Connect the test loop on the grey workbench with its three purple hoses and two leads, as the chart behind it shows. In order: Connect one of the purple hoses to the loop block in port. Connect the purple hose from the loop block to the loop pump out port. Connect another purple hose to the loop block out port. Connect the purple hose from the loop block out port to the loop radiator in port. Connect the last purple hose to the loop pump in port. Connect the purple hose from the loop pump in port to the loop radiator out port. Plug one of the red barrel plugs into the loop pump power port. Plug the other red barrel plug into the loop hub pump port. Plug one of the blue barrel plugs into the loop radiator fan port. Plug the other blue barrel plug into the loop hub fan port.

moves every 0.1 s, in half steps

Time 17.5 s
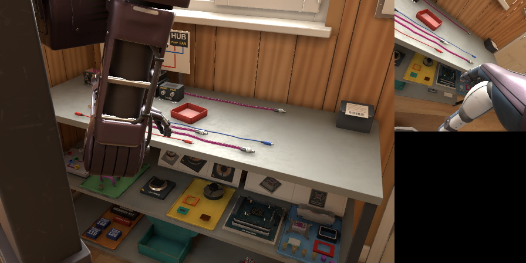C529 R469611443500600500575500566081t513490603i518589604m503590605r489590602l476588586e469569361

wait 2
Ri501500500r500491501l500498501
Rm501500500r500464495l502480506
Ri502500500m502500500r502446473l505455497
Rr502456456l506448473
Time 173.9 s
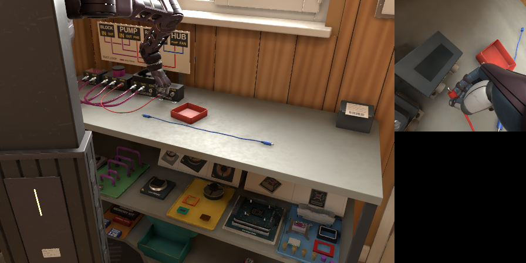C529 R461639587470594517585534461006t515530604i519550606m504546604r492536547l482535542e475547541

R506498515
R504498512t500529486i497483492m497490495
R502498508t504529486i498487494
Rt508529487i497489495m496487494
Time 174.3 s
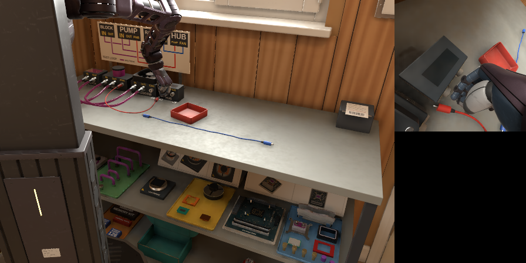C529 R462639590470594517585534461000t509543599i518535600m505547605r492536547l482535542e473548542

R500500500t507517491i498497499m499487493
hold
Rt503493505i502506504m502496500r500498509l501498508
Rt503485505i502512505m501506500r500498506l501498506
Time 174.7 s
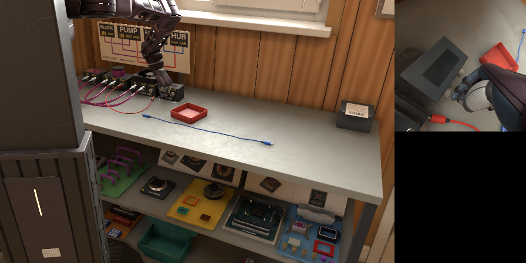C529 R463639590470594517585534461000t510541601i518538603m505547606r492534551l482533546e473548542

Rt503479504i502516503m501510500r500499505
Ri502516502r500500502l500500502
Ri500512500
Rr500500502
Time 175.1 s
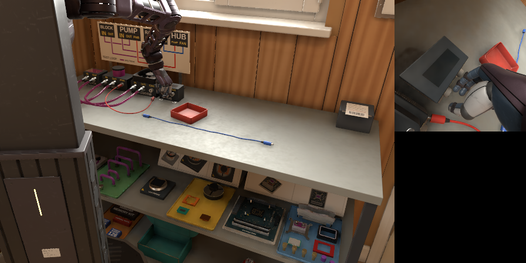C529 R463639590470594517586534461021t513522604i520555605m505557605r492534554l482533549e473548542

Rl500500501
hold
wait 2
R504482495e506482503
R507466492499500498500t500499500i500501500m500501500e517470498
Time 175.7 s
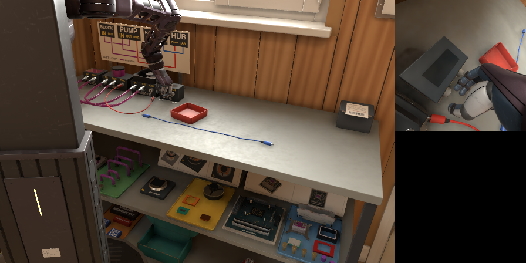C529 R463638590470594517586534461023t513521604i520557605m505557605r492534555l482533550e473547542

R502462495497494495500
R492468497495488491500t500498500i500502500m500503500
R479478504492482484500m500502500
R471486509490478480500t500498500i500502500m500502500
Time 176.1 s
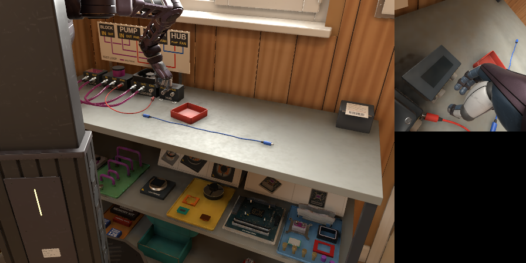C529 R462632590475596512590527466027t513520604i520559605m505559605r492534555l482533550e473543543

R464494510490474476500t500498500
R463500508491472473500m500501500
R463504508492472475500
R467508506492474477500
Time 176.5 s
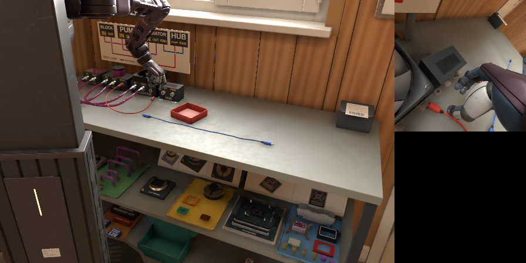C529 R456632592491600502598510483030t513518604i520560605m505560605r492534555l482533550e462544548

R473508505497480481500
R481506503500486487500
R489502501
R495500498499498498500
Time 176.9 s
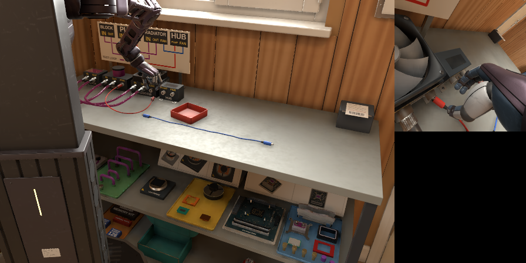C529 R452633593500600500600500493030t513518604i520560605m505560605r492534555l482533550e455546550

hold
hold
R499498498
R500508500t500503500i500499500m500498500
R500524504t501513497i500495499m500494498r500500498l500500499
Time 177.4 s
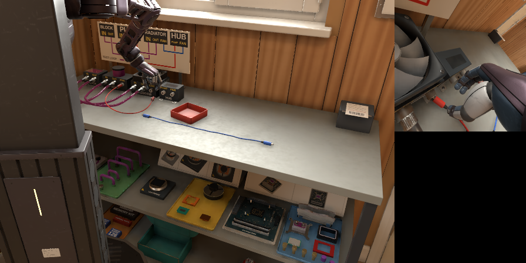C529 R452634593500600499600500493029t513519604i520560605m505560605r492534555l482533550e455547550

R499540507502500499500t500505500i500496500m500495500r499500500l501500500
R497550508t500499500i500499500m500499500l501500500
R498550505t500502500i500499500m500498500l500500499
R497540504t500501501i500497501m500496501r500500501l499500500
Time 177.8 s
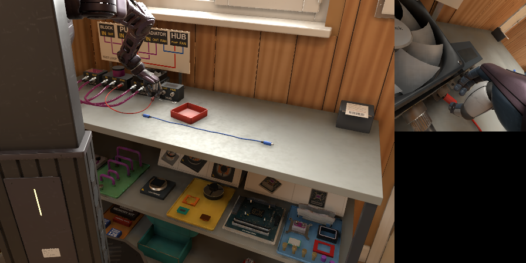C529 R452643594500600500600500493021t513523604i520557605m505556605r491534555l482533550e449556549

R498524501
R499510498t500502501i500496500m500496500l500500501
Rt500504500i500494499m500494499
Rt500505500i500494500m500494500
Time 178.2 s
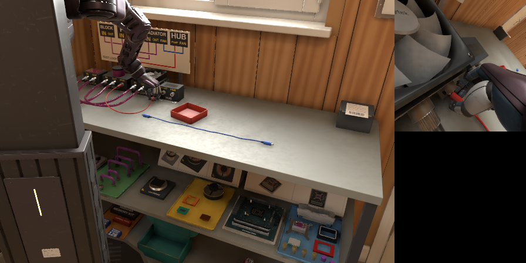C529 R452647595500600500600500494013t513526605i520552605m505551605r491534556l482533550e446559548

Rt499505500
Rt500504499i500499500m500498499
Rt501516494i499495497m499494496r500500498l501500498
Rt502526488i498490495m499489493
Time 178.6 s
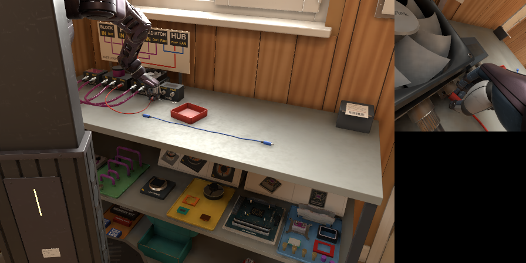C529 R452647595500600500600500494009t513527605i520549605m505548605r491534556l482533550e447559548

Rt503530485i498487494m499487492r500500497
Rt503528487m499487493l501500498
Ri498486494m499486493r500500498
R500498496r500500498l501500498
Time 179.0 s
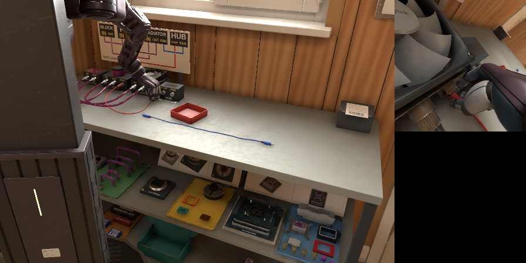C529 R452647595500600500600500494007t513529604i520549605m503548605r491534553l483533547e447559548

R499492485r500500498l500500498
R497484472
R499478464500504504500t502528486r500500498l500500498
R503478467500510509500
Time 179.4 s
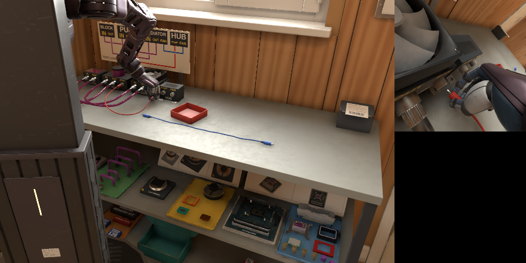C529 R452644590499600500600501493007t514529604i520549605m502547604r492534551l482533545e452554548

R508484476502514512500
R511490486503514514500r500501498l500501499
R512492489504516516500
R513492491502516517500
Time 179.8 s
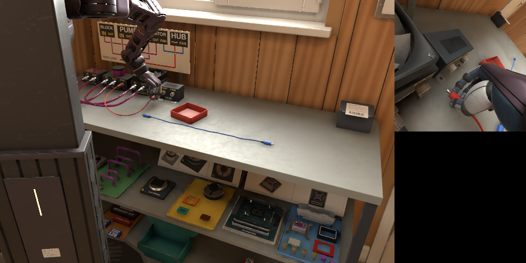C529 R454642587491600502598509484007t514529604i520549605m502547604r492534549l482533544e461550547

R513492491504516516500
R513492491503516514500t501528486i497486494r500501499l500501499
R512492489505516513500
R511492490506514515500
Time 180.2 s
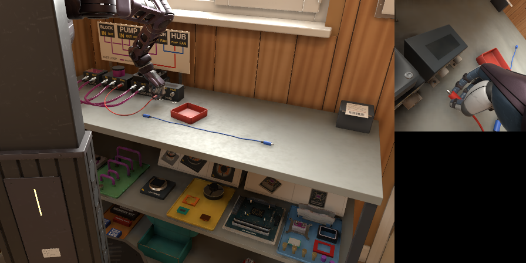C529 R457641586481598506594520474007t513529604i520549605m502547604r492535548l482534543e468548545

R512492489506514515500
R513492491506516515500
R511492492505514513500
R508494494505510509500
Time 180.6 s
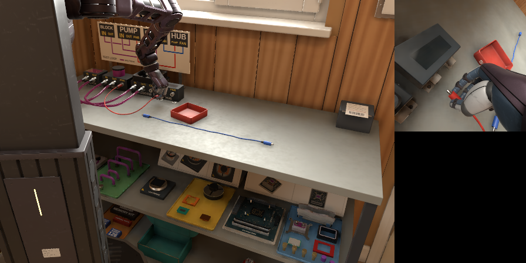C529 R459640584472595513588531465007t513529604i520549605m502547604r492535547l482535543e475547542

R502496495503506505500t500528487i497485494m503486493r500501499
hold
hold
Rt501529486m504486491
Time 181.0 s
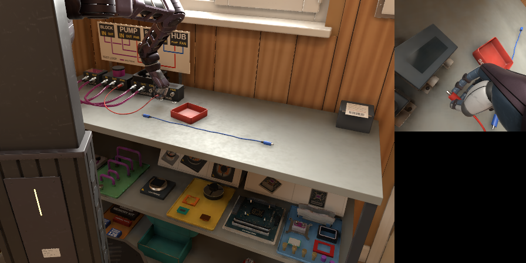C529 R460639584469594515586534462007t512528605i520548605m500546604r492536547l482535543e476546541

hold
R501500502502498499500
R506500511504494498500m502487493
R508500516505492497500
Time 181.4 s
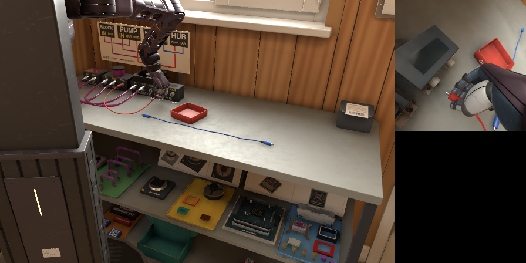C529 R460639584469594516586534463007t511528605i521547604m503547604r492536547l482535543e476546541

R509500518505492497500
R507500514504494495500m504485491
hold
R498498501502500499500m503486492
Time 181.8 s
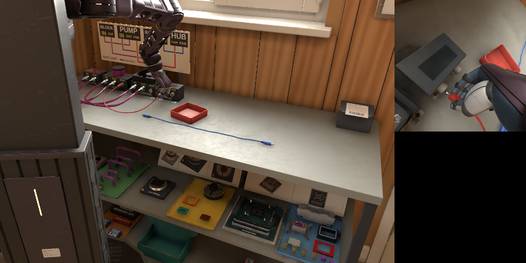C529 R462640588471594517589533469007t511528605i521546604m503547604r492536547l482535543e475547541

Rt503530486m501487494
hold
hold
R499498498498504501500i496487494m501486492
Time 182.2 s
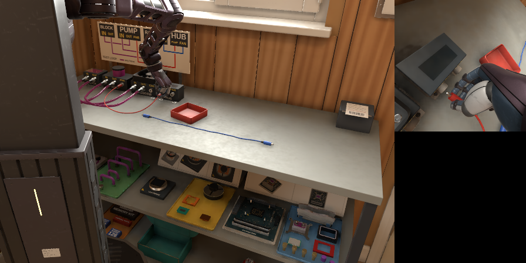C529 R462639588471594517589533468007t511528605i521546604m502548605r492536547l482535543e475547541

R499498498495510503500
R499498498495514503500t504530486i497488494m500487493
R500496500495514503500t506530486i499490495m497493497
R498498501495512503500t508530486m497491496
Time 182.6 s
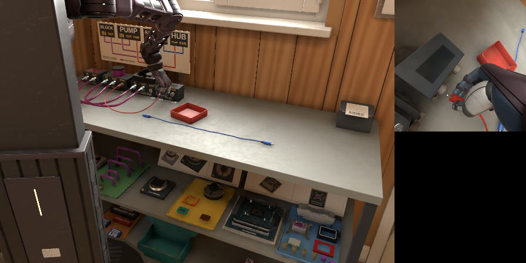C529 R462639588470594517585534460007t508529604i518546604m506549605r492536547l482535543e474548542

R497498499495510503500t509529486m499487493
R499498498496506502500
R499498498t509527487i498487494
Rm496487494
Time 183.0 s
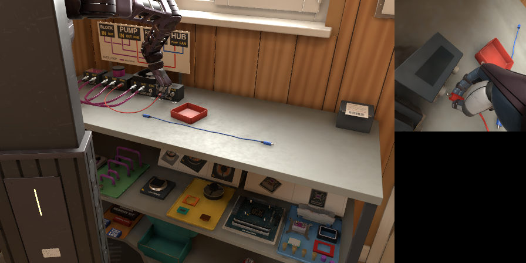C529 R462639588470594515583534455006t509530604i519547604m509550606r492536547l482535543e473548542

hold
hold
Rt508527486m498485492
hold
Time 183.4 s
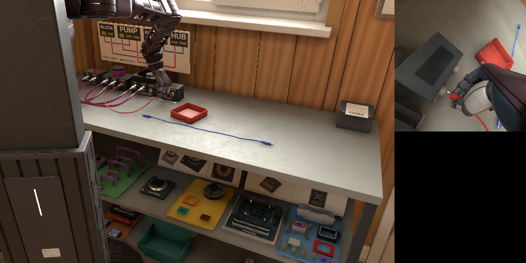C529 R462639588470594515583534455007t512529604i517549605m504548605r492536547l482535543e473548542

hold
Rt503527487m502487493
hold
Rt499527487m502490494
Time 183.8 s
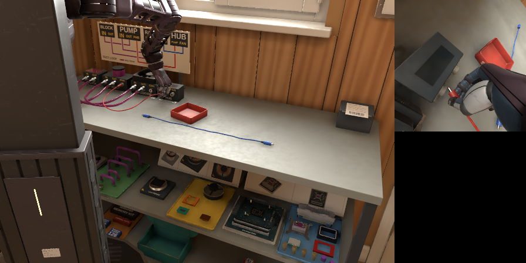C529 R462639588470594515583534455006t518530604i517550605m505545604r492536547l482535543e473548542

Rt496527487m499493497
hold
hold
Rt496527487m498491495
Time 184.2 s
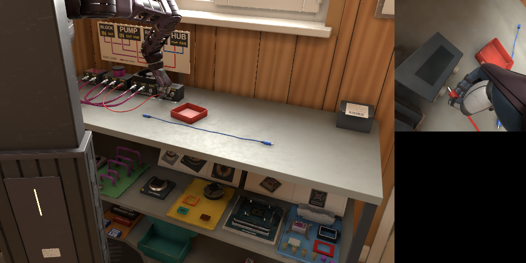C529 R462639588470594515583534455006t517530604i517550605m506547605r492536547l482535543e473548542

hold
hold
Rt498526487m500488493
hold
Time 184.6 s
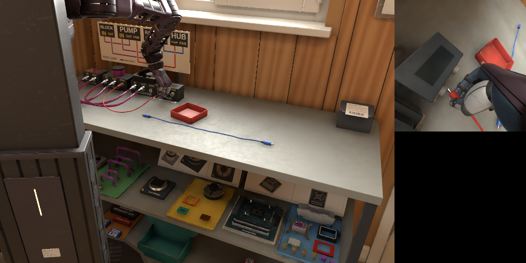C529 R462639588470594515583534455007t514530604i517550605m504548605r492536547l482535543e473548542

hold
hold
hold
R498498496502496499500t498525489i500487495m499489495
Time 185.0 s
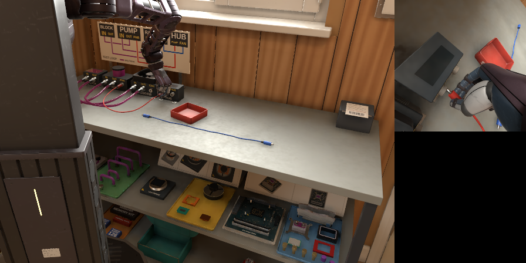C529 R462639588470594515583534455007t513530604i517549605m506548605r492536547l482535543e473548542

R496498497502492499500t497521491i500488496m499491496
R496498497504488498500t497519492i500490496m499492496
R496498497504486498500t499518493i500492497
R496498497504486498500t502516494i500494497m498489495
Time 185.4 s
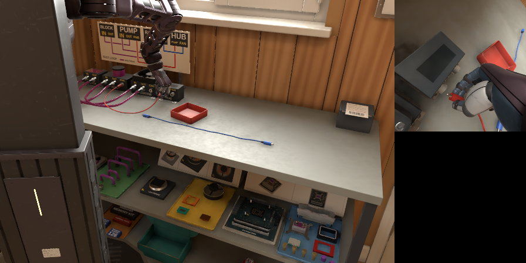C529 R462639588469594515586534462007t508530604i519547604m507551606r492536547l482535543e474548542

R496498497504486498500t503515495i500495498
R497498499504488498500t504515495
R497498499502490499500e499492503
R497498499502494499500t503515495
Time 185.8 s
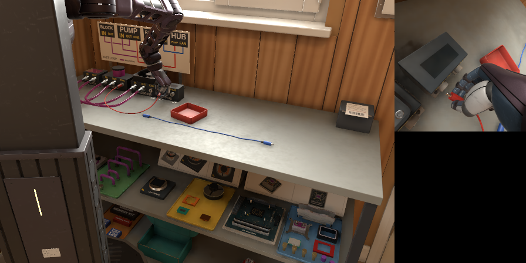C529 R461639588469594514589534470008t510529604i520548604m506550606r492536547l482535543e475547542

Rm499490495
hold
Rt502515495
Rm499491496
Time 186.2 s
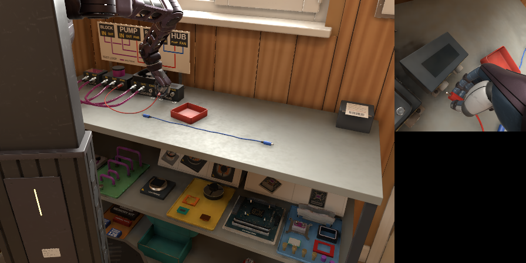C529 R461639588469594514590534472008t511528604i520548604m506549605r492536547l482535543e475546542

R499500498498502501500
R499500498496506502500
R499498498495510503500
R499498498494512501500t503515495
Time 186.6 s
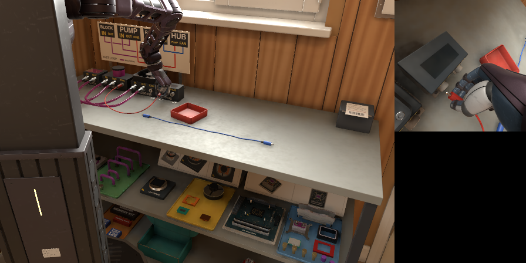C529 R461639588468594513588534467008t511528604i520548604m505549605r492536547l482535543e474547542

R501500497492512502500
R499500498492512502500
R500498500493514504500
R500498500493514504500
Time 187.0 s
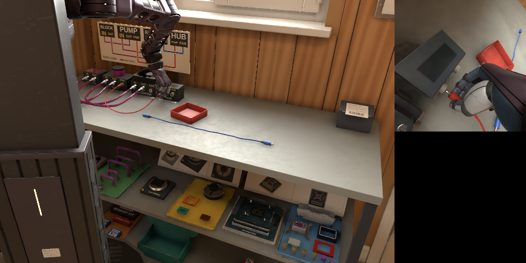C529 R461639588468594511584534458008t513528605i520548605m505548605r492536547l482535543e472548543

R499500498493512504500
R499500498495510503500
R499498498496508502500
hold
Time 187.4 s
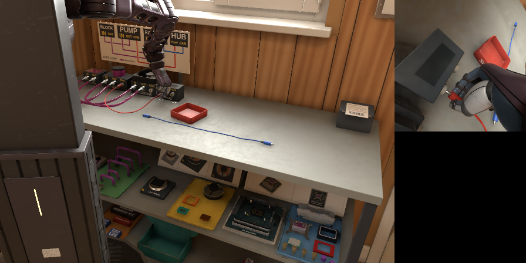C529 R462640588467594510580534450008t513528605i520548605m505548605r492536547l482535543e471550543

hold
hold
R499498498502496499500
R500498500504494498500
